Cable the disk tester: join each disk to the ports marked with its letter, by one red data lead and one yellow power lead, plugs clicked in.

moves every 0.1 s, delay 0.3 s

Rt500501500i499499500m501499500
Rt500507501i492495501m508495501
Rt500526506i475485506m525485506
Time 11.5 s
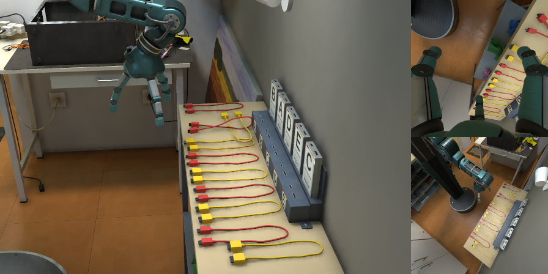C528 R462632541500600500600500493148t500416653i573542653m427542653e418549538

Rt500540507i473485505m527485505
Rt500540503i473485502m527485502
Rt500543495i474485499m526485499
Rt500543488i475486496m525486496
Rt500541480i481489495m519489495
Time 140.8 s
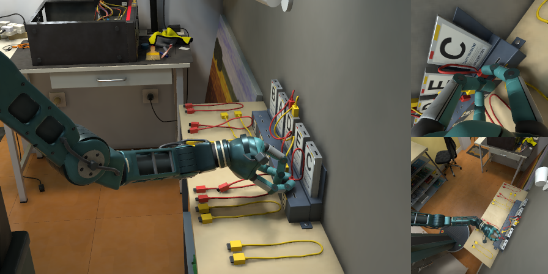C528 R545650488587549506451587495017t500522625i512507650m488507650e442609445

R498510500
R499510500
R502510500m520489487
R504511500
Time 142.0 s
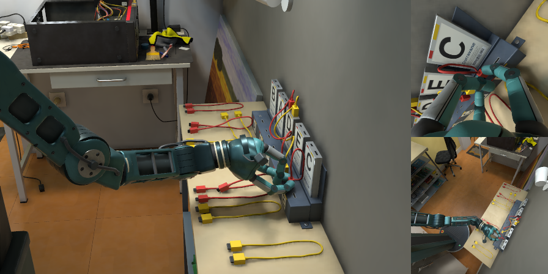C528 R544650488587549505451587496017t500522624i512507649m488507649e442609445

hold
hold
R502512500
R500511500
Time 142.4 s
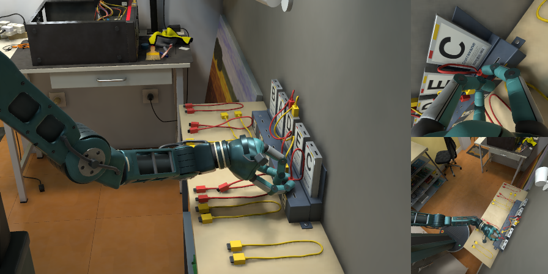C528 R545650488587549506452587495017t500522625i512507649m488507649e443608446

R500509500
R501506500
R500503500
R500501500
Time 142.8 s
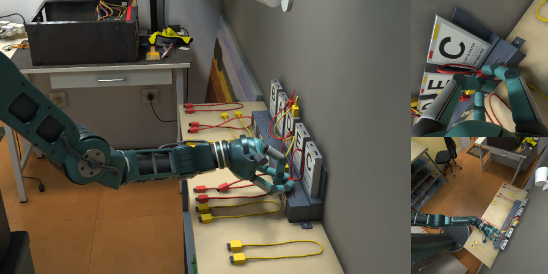C528 R545650488587549506451587495017t500522624i512507649m488507649e442608445

R500501500
R500501500
hold
hold
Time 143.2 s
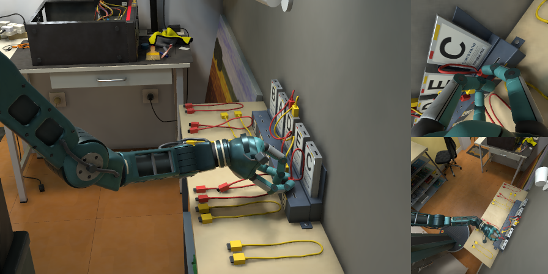C528 R544650488586550505450587495017t500522624i512507650m488507650e441610444

Ri495497496m503498497
Ri511506498m489506498
hold
R500501500i511506497m489506497
Ri505503502m495503502
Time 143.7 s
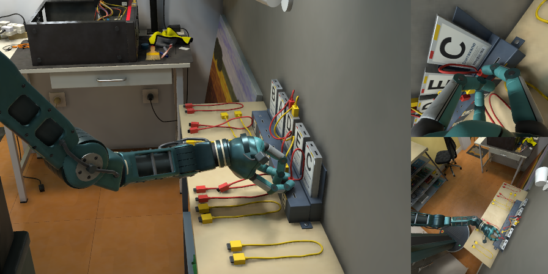C528 R544650488586550506450587495017t500522625i513507650m488507650e441610444

Ri499499504m501500504
Ri495497504m505497504
Ri495497503m504498503
hold
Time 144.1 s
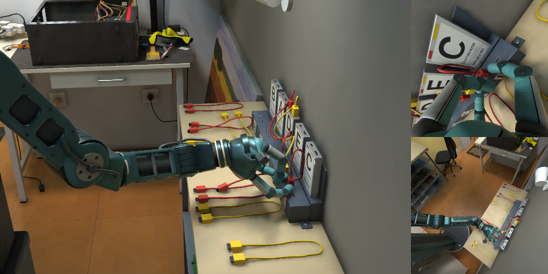C528 R545650488586550506450586495034t500522624i523514647m477513647e441610444

Rm501499501
hold
hold
R497499500
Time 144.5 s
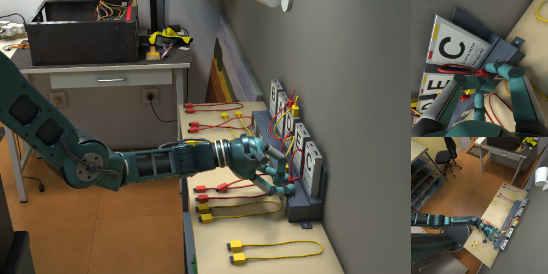C528 R545650488586550506450586495028t500522625i519511652m480511652e441610444

R494498499500500501500
R489496499500500505500
R485493500500500510500
R482492501500499515500
R480492503500498518500
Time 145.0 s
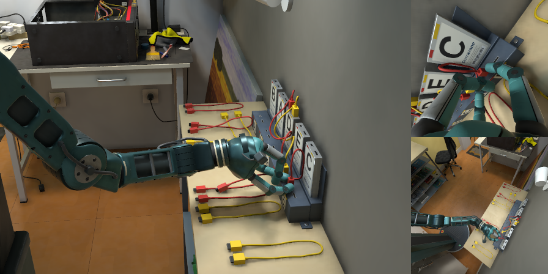C528 R543650488586551506449586495027t500522625i519511652m481511652e440611443

R480494505499498520500
R480495506499498520500
R480496508499498521500
R480497508499498521500
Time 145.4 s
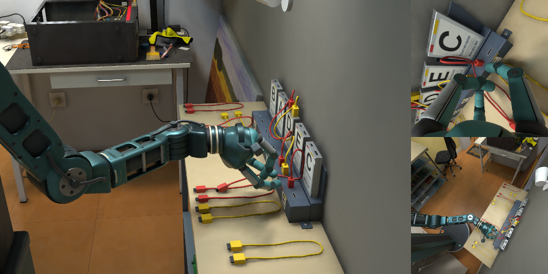C528 R536647489575566507434575495027t500522624i519511652m481511652e434614439

R481498509499498521500
R481500510499498521500
R482501511500498520500
R482504511500498520500
